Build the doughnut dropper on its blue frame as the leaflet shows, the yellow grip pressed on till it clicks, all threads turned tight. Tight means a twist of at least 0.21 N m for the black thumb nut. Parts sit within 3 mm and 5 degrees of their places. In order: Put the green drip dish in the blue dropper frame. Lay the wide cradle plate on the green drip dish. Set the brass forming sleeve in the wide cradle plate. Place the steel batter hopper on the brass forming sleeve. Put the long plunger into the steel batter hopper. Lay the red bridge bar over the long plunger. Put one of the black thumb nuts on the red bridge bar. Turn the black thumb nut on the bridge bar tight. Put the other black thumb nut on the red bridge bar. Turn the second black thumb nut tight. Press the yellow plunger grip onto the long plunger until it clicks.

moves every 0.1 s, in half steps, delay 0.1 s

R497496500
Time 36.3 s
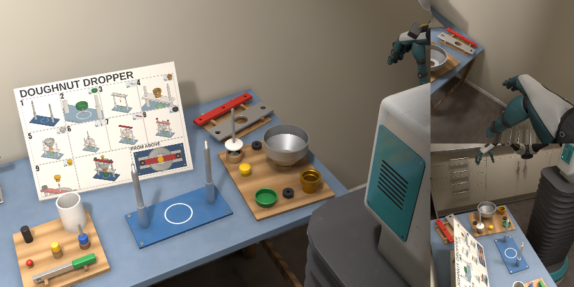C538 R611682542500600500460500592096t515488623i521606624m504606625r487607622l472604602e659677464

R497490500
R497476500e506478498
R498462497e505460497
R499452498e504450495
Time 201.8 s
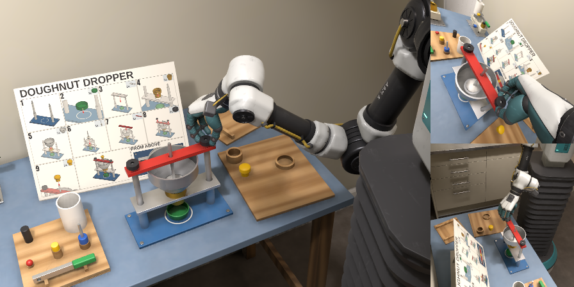C538 R485695499500600500422500562021t514530624i522567625m504566625r487562622l472564609e569692480

hold
hold
R502498499500512500500
R503498500500526500500
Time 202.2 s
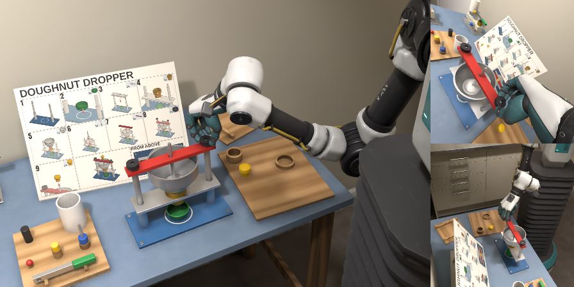C538 R485695499500600500422500563021t514530624i522567625m504566625r487562622l472564609e569692480

R503498500500538500500
R503496500500546500500
R503498500500550500500t507527489i498484495
R503498500502550499500
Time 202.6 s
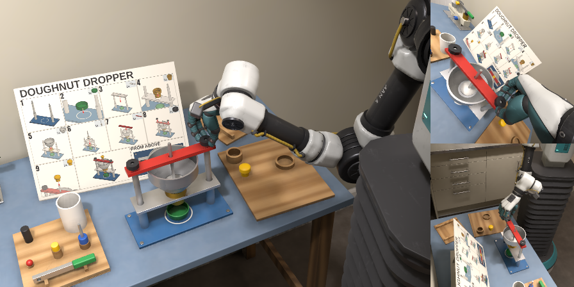C538 R485695499500600500437500577021t513531623i522567625m504566625r487562622l472564609e566692474

R504496499502544499500
R504496499502538499500t510527489
R506496501500524500500
hold
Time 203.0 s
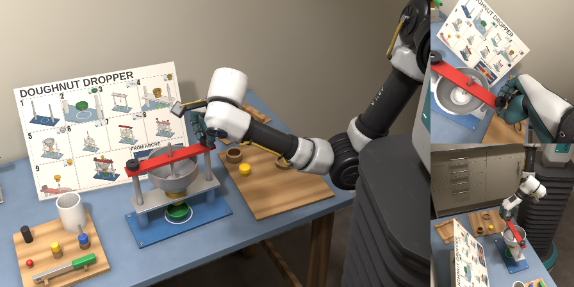C538 R484695499500600500463500593021t512531623i522566625m504567625r487562622l472564609e560690468

hold
Rt512527489
hold
hold
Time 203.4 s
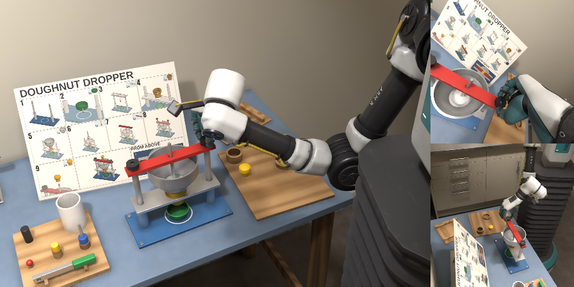C538 R484695499500600500465500594021t512531623i522566625m504567625r487562622l472564609e560690468

R506498501500510500500
R506498501500516500500
R506496501500520500500t512527489i497484495
R506496501499520498500
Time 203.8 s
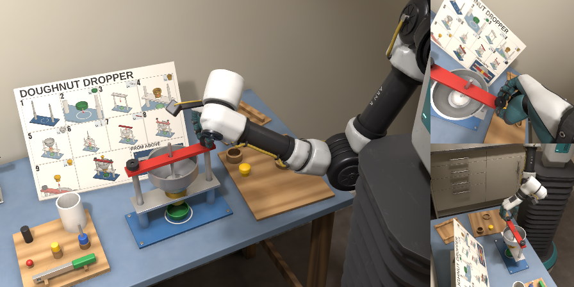C538 R484695499499600500469500595021t513530623i522566625m504567625r487562622l472564609e559690467

hold
R507498500502508499500
R507498500502504499500
Rt513528489
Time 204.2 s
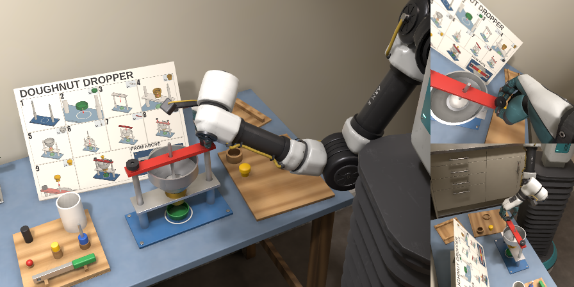C538 R484695499500600500476500597021t513530624i522566625m504567625r487562622l472564609e558689467

hold
hold
Rt506515496i499492498m500495498
Rt499500500i500499500m500500501
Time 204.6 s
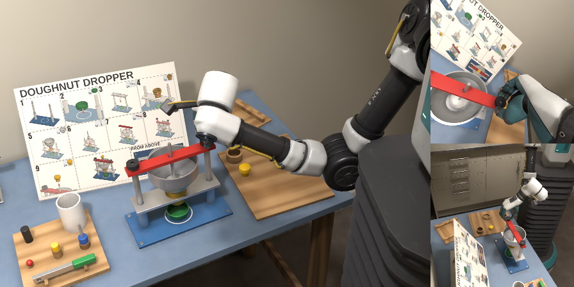C538 R484695499500600500476500597022t515530624i522567625m504567625r487562622l472564609e558689466

Rt499498500i500502500m500502500r500502500l500502500
Rt500496500i499504500m500504500r500505500l500505500
Rt501489500i499509500m500509500r500512500l500512500
Ri499510500m500507500r500512500l500511500
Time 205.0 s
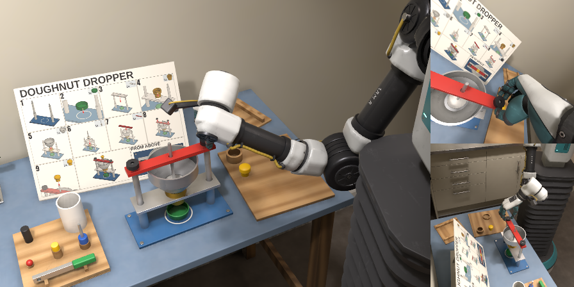C538 R485695499500600500477500597029t514526624i522570625m504570625r487565622l472568609e558689467

R500496497t501493500i500504500m500504500
Rt500498500i500499500
hold
hold
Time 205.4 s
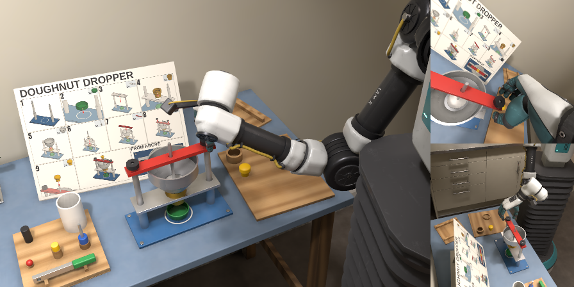C538 R485695499500600500478500597043t515518624i521575625m504575625r487576622l472577609e558689467

R502484499t500501500
R502472499t500499500i500501500m500501500r500501500l500502500
R502464499t500499500
R502468499
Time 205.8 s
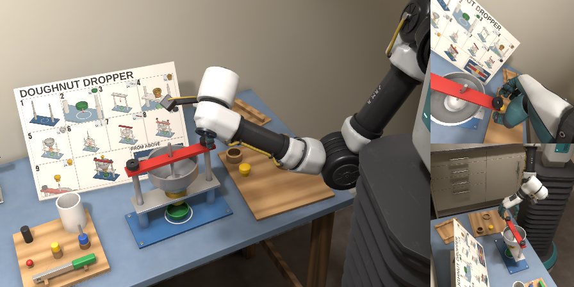C538 R485691499500600500477500597043t515517624i521576625m504576625r487577622l472579609e556688467

R504476499500494500500
R507486503500488500500
R511496509500478500500
R516504516500470500500
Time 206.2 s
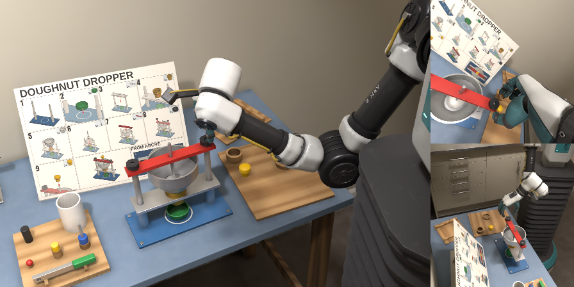C538 R485689500500600500473500596044t515517624i521576625m504576625r487577622l472579609e555688467

R521508520500464500500
R524510520500460500500
R524512520501458502500
R521514520501458502500
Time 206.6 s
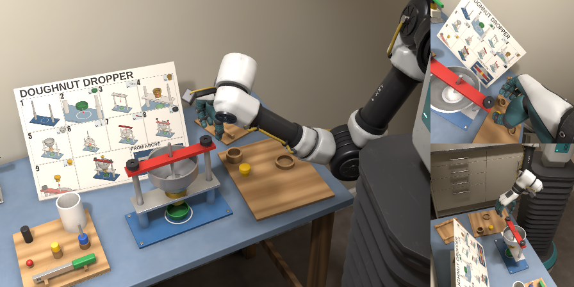C538 R489691504501600500451500587044t515517624i521576625m504576625r487577622l472579609e562691475

R521516520500458500500
R520516518500458500500
R518522519500458500500
R517524517498458501500
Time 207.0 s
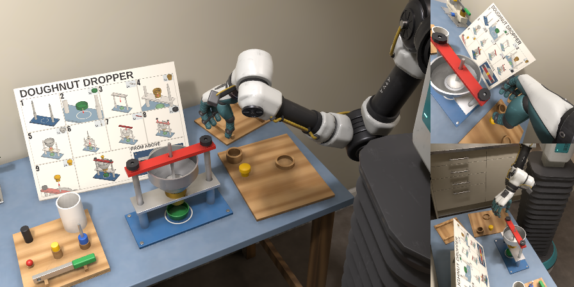C538 R493694508500600501429500570044t515517624i521576625m504576625r487577622l472579609e575691491

R514530517498458501500
R513532515500458500500
R511536512500458500500
R508540511500458500500
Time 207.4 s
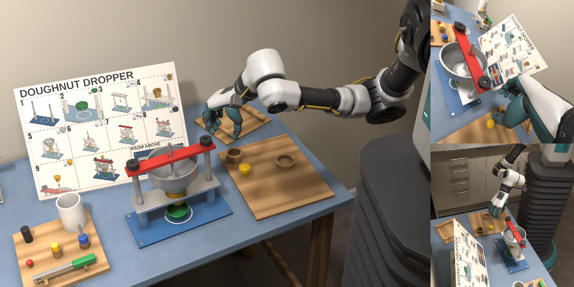C538 R495701512500600500410500544044t515517624i521576625m504576625r487577622l472579609e591680518

R508546511498458501500
R506548513498458501500
R507546510498458501500
R505544511500458500500
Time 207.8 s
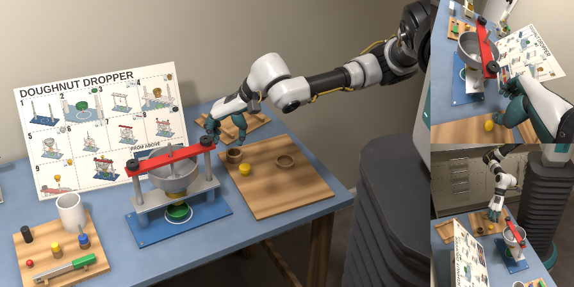C538 R497709514500600500402500521044t515517624i521576625m504576625r487577622l472579609e598669530

R507538510500458500500
R509534509500458500500
R511530509500458500500
R512528511500458500500
